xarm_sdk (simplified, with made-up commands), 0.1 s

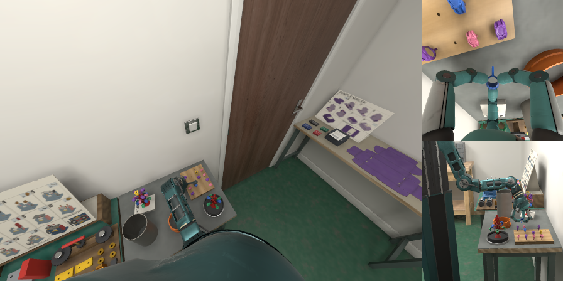R 366 325 45, -6 13 -99, -100 -5 5, 19, tips 0 -18 136, 16 9 135, -15 9 136. Base. Head 20 47. Camera 105 28 880, 64 23 -73, 34 -94 0
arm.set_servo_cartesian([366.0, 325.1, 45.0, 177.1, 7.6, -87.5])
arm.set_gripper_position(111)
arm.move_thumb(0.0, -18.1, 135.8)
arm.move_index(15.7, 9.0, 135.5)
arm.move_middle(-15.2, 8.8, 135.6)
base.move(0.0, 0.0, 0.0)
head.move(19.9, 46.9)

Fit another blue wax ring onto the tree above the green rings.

arm.set_servo_cartesian([372.9, 291.1, 71.5, 171.9, 18.5, -92.2])
arm.set_gripper_position(26)
arm.move_thumb(0.0, -16.1, 134.9)
arm.move_index(12.2, 7.4, 133.6)
arm.move_middle(-12.1, 7.0, 133.7)
base.move(0.2, 0.0, 0.0)
head.move(20.1, 47.0)
